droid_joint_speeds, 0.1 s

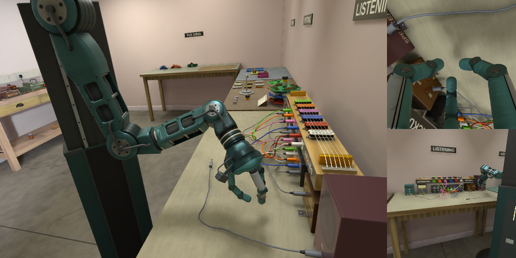R joints -61 6 104 -44 -79 -107, 360 320 98, 24 20 -95, -96 20 -20, 29, tips 0 -23 152, 20 11 152, -19 11 152. Torso joints 811. Base. Camera 726 -29 505, -83 41 -38, 48 87 -10

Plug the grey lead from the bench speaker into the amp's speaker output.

[-0.74, -0.24, 0.31, 0.06, -0.05, -0.48, 0.81, 0.000, 0.000, 0.000, 0.000, 0.000, 0.000, 0.000, 0.000, 0.000, 0.000, 0.000, 0.000, 0.00]
